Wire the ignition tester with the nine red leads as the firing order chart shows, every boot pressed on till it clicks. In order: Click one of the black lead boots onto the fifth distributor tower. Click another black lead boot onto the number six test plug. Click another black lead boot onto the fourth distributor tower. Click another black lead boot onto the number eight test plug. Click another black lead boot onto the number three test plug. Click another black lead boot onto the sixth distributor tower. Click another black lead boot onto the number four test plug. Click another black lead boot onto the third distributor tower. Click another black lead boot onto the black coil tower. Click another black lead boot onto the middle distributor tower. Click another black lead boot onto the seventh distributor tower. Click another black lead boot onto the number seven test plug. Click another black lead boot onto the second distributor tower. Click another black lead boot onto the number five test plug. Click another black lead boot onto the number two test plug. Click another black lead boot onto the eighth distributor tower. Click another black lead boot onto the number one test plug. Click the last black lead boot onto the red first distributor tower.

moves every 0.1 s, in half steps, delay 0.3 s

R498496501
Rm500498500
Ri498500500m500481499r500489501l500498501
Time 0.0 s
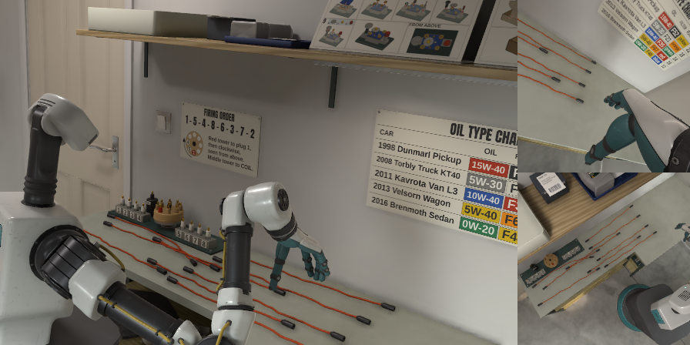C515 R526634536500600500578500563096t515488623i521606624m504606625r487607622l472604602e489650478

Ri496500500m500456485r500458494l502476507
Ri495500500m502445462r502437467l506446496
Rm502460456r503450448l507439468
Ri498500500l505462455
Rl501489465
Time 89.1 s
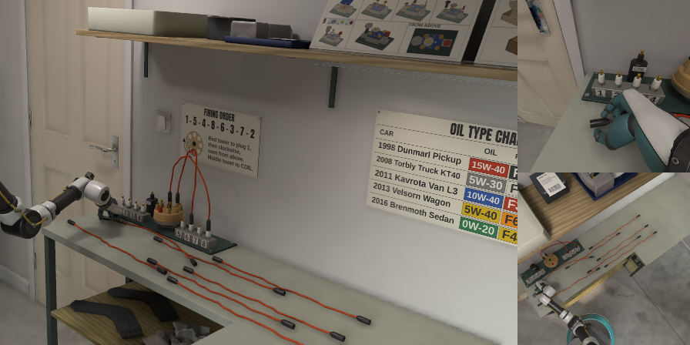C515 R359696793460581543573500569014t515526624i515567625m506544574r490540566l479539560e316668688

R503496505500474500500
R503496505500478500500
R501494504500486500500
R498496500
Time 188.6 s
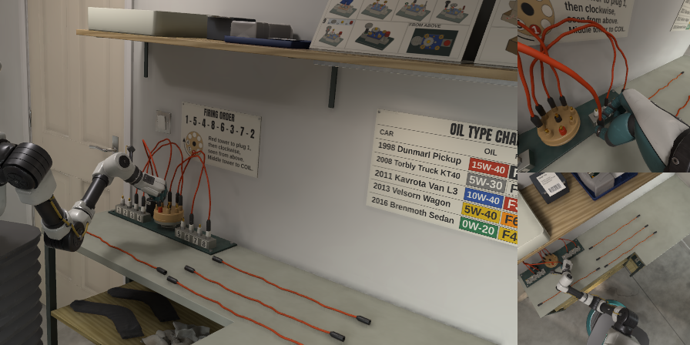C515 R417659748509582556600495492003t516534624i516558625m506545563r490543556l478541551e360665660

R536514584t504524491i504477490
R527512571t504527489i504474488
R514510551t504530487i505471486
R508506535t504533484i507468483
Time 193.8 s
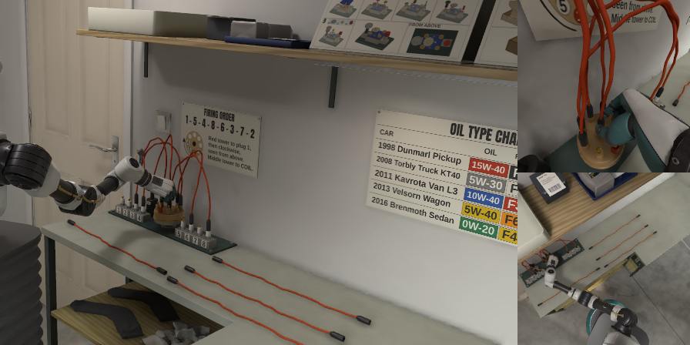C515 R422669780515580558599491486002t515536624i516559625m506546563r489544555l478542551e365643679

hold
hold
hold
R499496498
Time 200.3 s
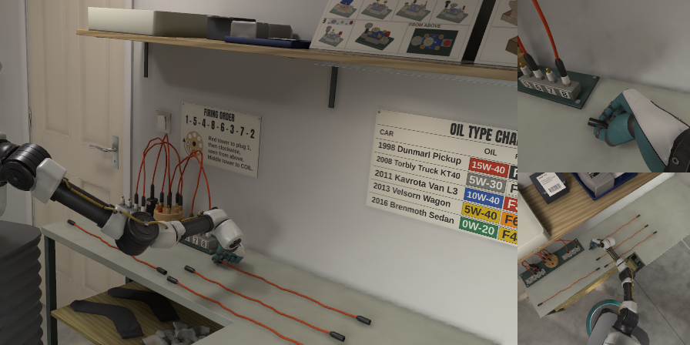C515 R478697705455581537563500577006t516530625i516558626m507544575r490540566l479539559e424644618

Rt500519494i503483493m500500497
Rt500519494i503482493m500500497r500500497l501501497
R496492499m500500497r500500497
R496486499m500500497l500500498
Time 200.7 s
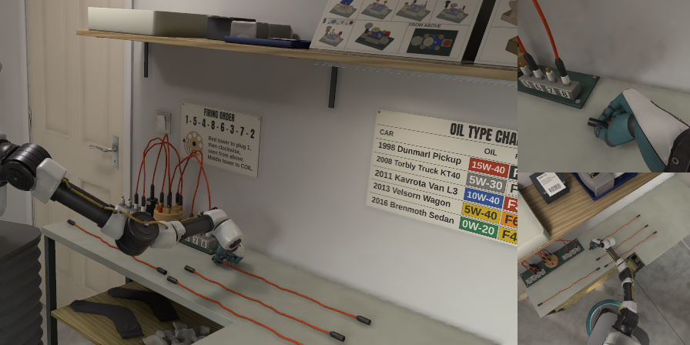C515 R478697705455581537563500577004t517532625i516557626m507544572r490540563l479539557e424644618

R496480499t501516495i502485494m500500497r500500497l500500498
R496478499t501510497i501490496m500500497l500500498
R497482497t501509498i501491497m500500497r499501497l500501498
Rm500500497
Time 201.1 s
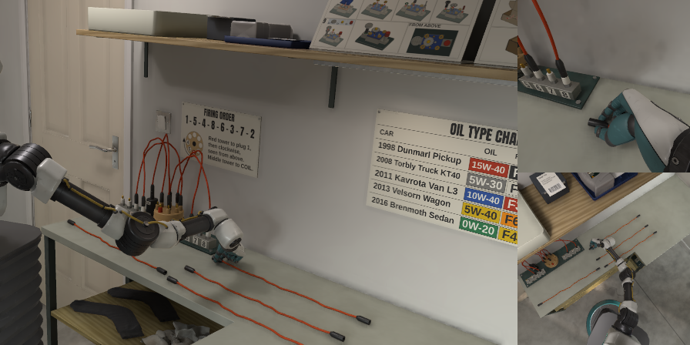C515 R478696706455581537563500577003t515532625i517557626m507544568r491540560l479540555e424644617

Rm500501498l500501499
R496496499r500502499
hold
R496488499500498498500t502513496i502486495
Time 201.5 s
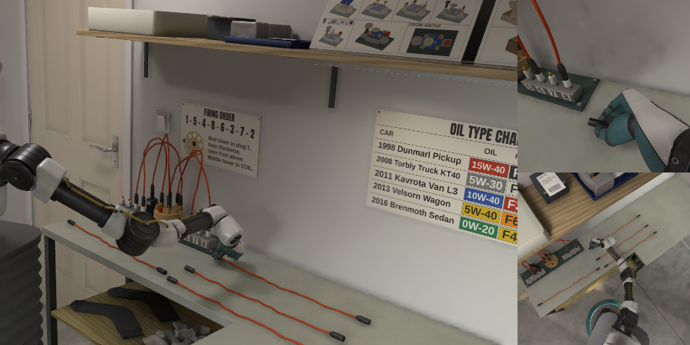C515 R478694705455581537563500577004t516532625i516558626m507545564r490541557l478541552e424643616

R496474499501496494500t503518494i503482493
R491450502502492486500t502518494
R482430508502488478500t502518494i503482493m500500499l500501499
R467422516501482471500i502481493r500501499
R452432527502478468500
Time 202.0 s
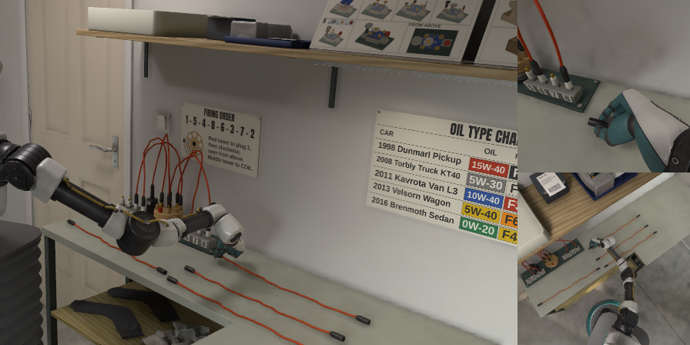C515 R478691706456582537562498578004t516533625i517557626m507545564r490542557l478541552e425642615

R444448533503478466500
R441462537503478466500
R442472535500478467500
R444476535500478467500
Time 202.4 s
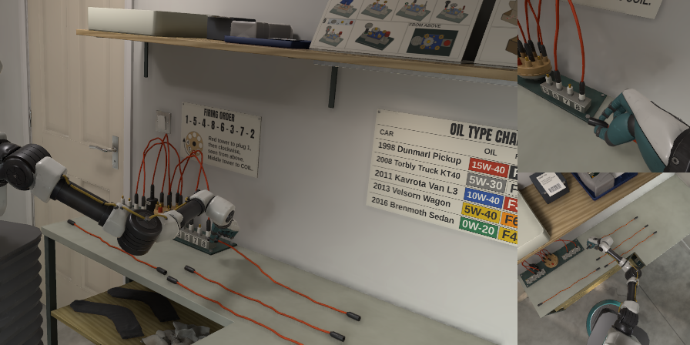C515 R472679709469589533550486585004t517533625i516557626m507545563r490543556l478542551e427639608

R444478535503478466500
R444480533503478466500
R446482532503478466500
R447482530503478466500
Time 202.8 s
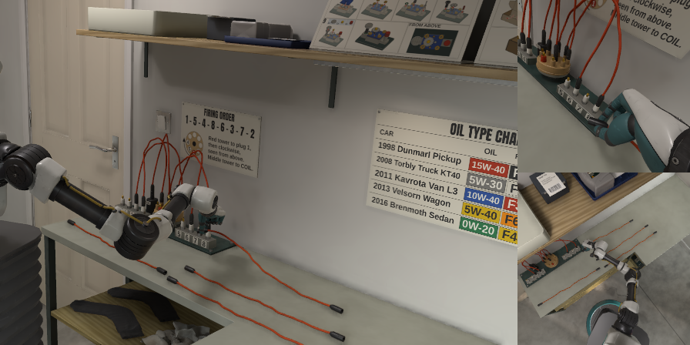C515 R462674717486594530533476591004t517533625i516557626m507545563r490543556l478542551e425642608

R449484530502478468500
R449484528502478468500
R449482530501478465500
R449482530501478465500
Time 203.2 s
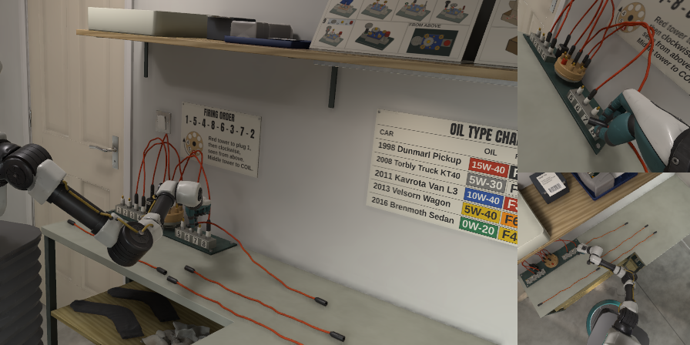C515 R452671723504595531512469594004t517533625i516557626m507545563r490543556l478542551e420649612

R449482530503478466500
R449484528503478466500
R449484528503478466500
R449486528501478465500
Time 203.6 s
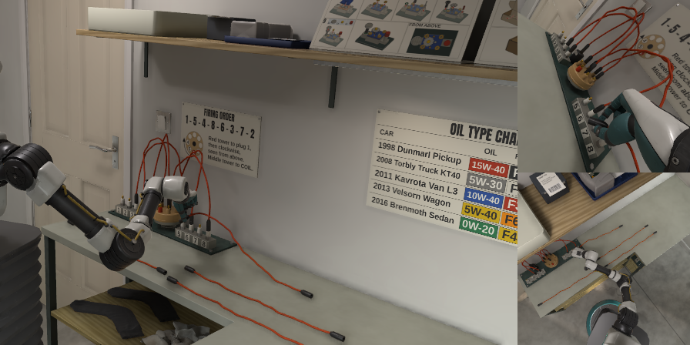C515 R444668729521592533490468594004t517532625i516557626m507545563r490543556l478542551e413657619

R447486528501478465500
R447484530503478466500
R446484532502478468500
R446482534503478466500
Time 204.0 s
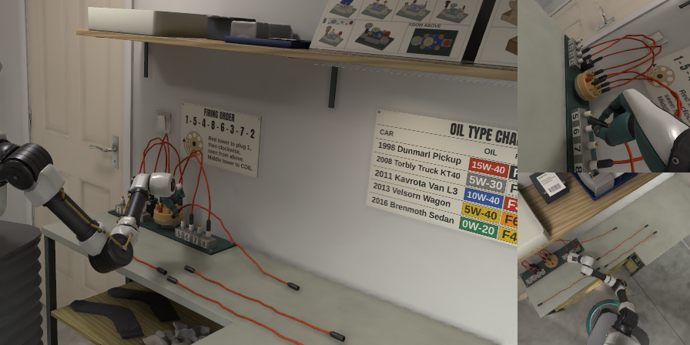C515 R435666735537585539469472591004t518532625i516557626m507545563r490543556l478542551e404663627

R445482536501478465500t499518494
R444484539501478465500
R448484549503478466500
R456486559503478466500
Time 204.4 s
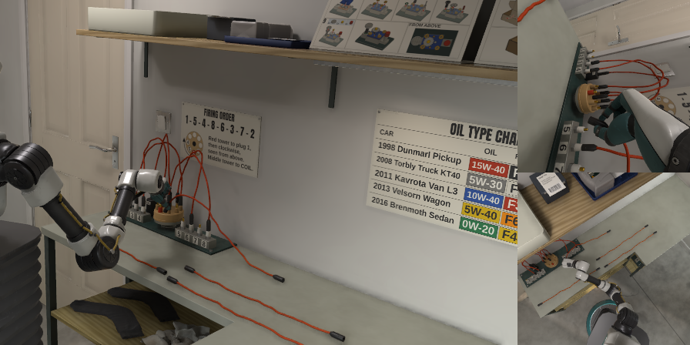C515 R425663742549574546450480584004t518532625i516557626m507545563r490543556l478542551e392668635

R482492572502480468500
R520500582501484471500
R548510578501488482500t500520493i504479491
R557514566t500523491i505476489
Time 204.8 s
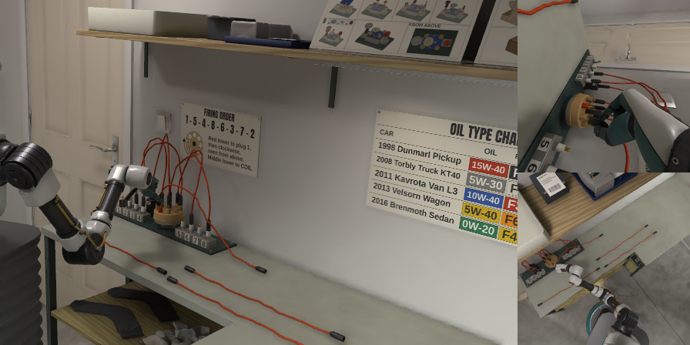C515 R416660753557561555435493575004t517532625i516557626m507545563r490543556l478542551e379669646

R549512550t500527489i505473487
R535508534t501530487i506470484
R522504520t502533485i507467482
R512502511t502536483i507464479
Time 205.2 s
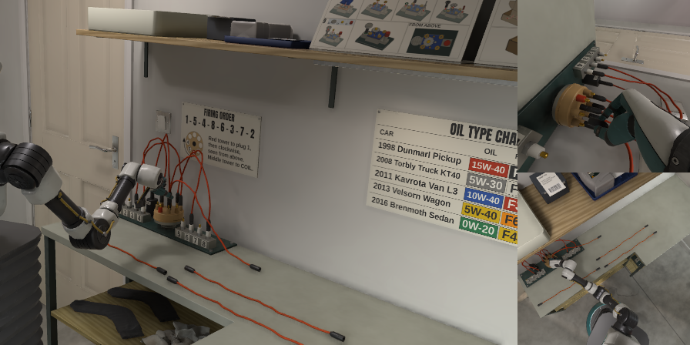C515 R425662769559555559429500571003t517533625i516557626m507545563r490543556l478542551e381662657

Rt501529488i506470485
R502498500500500498500t500521492i504478490m500501499r499501499l500500499
Rt499517494i503482493
hold
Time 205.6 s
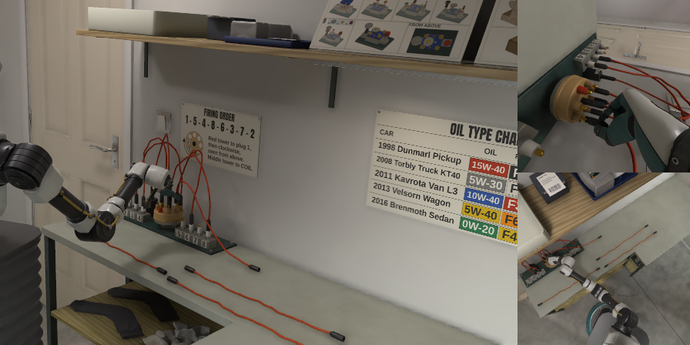C515 R429664773559555559429500571003t517533625i516557626m507545563r490543556l478542551e383657661

Rm500499500r500499500
hold
hold
R497498497496500501500
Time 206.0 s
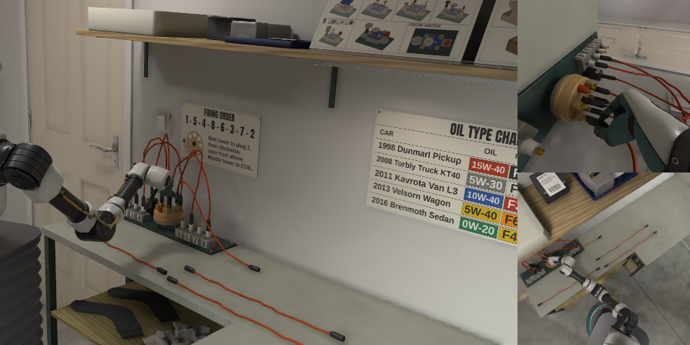C515 R430664773560554559429500571004t517532625i516557626m507546562r489544555l478542550e383657661

R497502497491500502500
R497506495495500503500
R499512496502500507500
R501512494506500508500
R501508494508500508500
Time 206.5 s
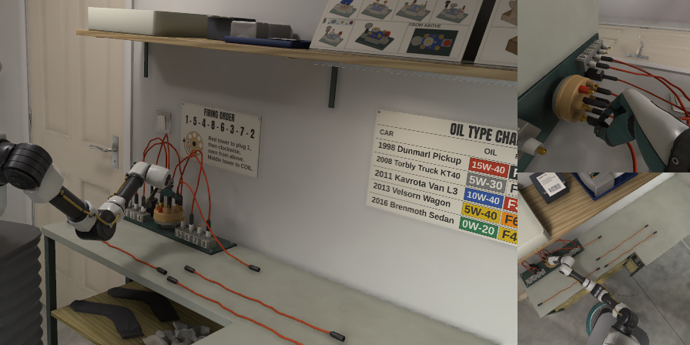C515 R430665773559557558429502571004t517532625i516557626m507545562r490543555l478542550e383656662

Rt501521492i504478490l501500501
Rt502525491i505474488
Rt503528489i506471486
Rt503531487i506468483
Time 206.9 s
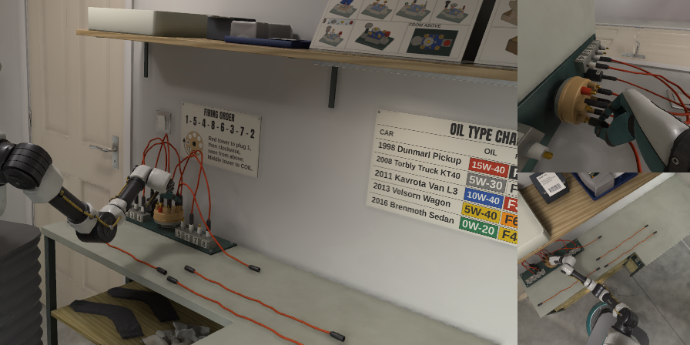C515 R430667772556557560429495571003t516533624i516557626m507545562r490543555l478542550e385657660

Rt504534484i508465480
R499504498t504536483i508464479
R500508498501500502500
R501512496506500508500t504535483
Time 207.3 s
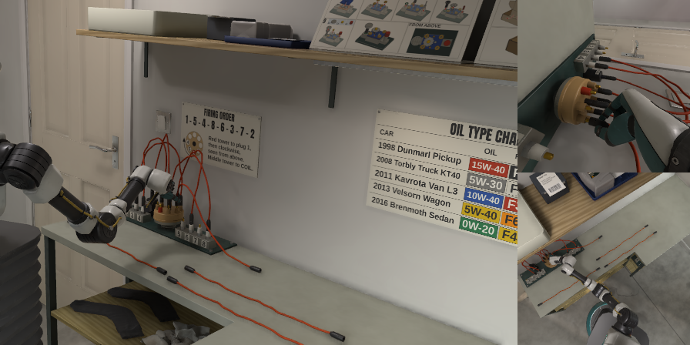C515 R430667772556557560429495571003t516533624i516557626m507545562r490543555l478542551e385657660

R501520494509500513500
R502524492511500513500
R504526493510500511500
R501530494504500507500
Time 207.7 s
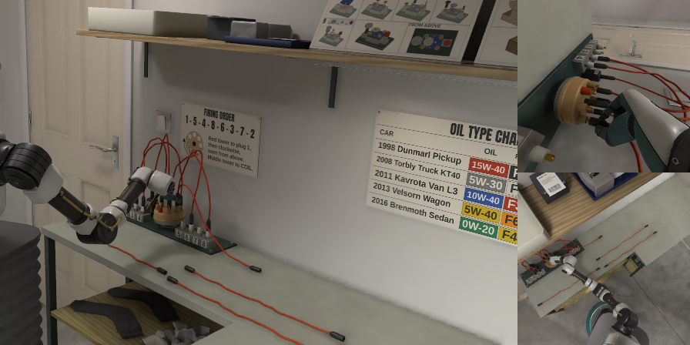C515 R430667772554556562429490570003t515533624i516557626m507545562r490543555l478542551e386658659

R501530494500500506500
hold
R502528499
hold
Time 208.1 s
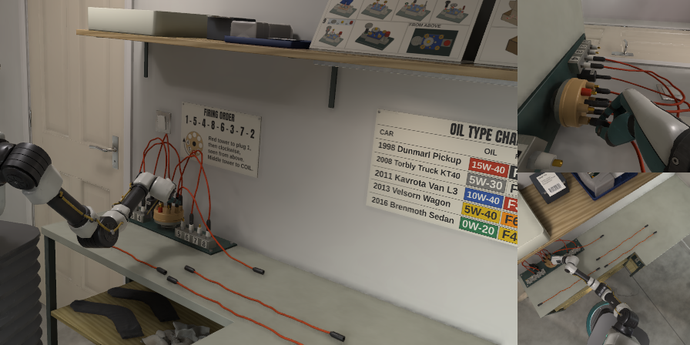C515 R430668771551554567430481569002t514534624i516558626m507545562r490543555l478542551e387660655

hold
hold
hold
hold
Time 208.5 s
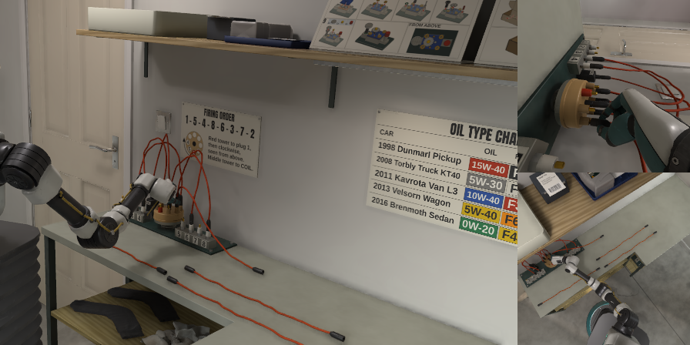C515 R430669772550554567431479569001t512536623i516559626m507545562r490543555l478542551e388660655

R501516496494500499500
R499508496491500496500
R499498498487500493500
R496490499484500490500
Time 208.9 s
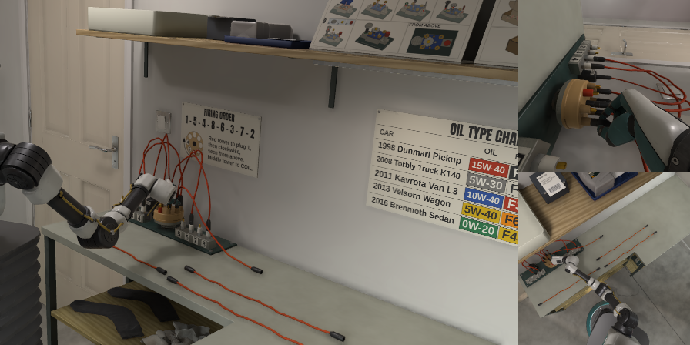C515 R430670772550555567431480569001t512536623i515559626m507545562r490543555l478542551e388660655

R494482499486500488500
hold
R497484497497502495500t504534483
hold
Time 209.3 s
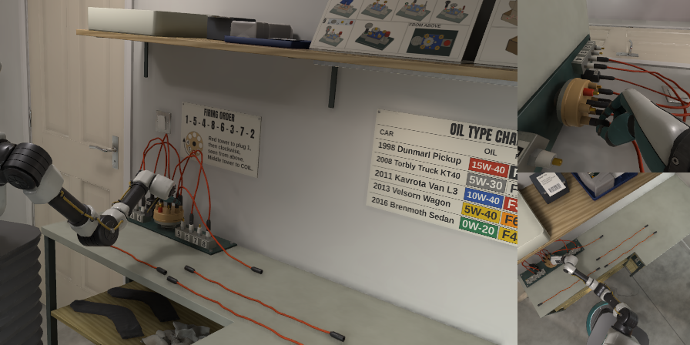C515 R430669772553557563429488570002t514535624i516559626m507545562r490543555l478542551e387659657

hold
hold
R496492499t502534483
R496496501t501526489i506471486
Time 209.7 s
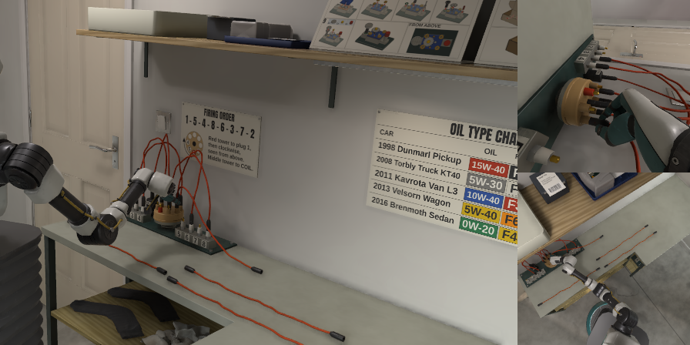C515 R430669772554558561430492571002t515535624i516559626m507545562r490543555l478542551e386658658

R496496501t501509497i502489497
Rt501499500i500501500
Rt501497500i500503500
Rt500496500i499505500
Rt500493500i499509499m500499505r500498504l500498503
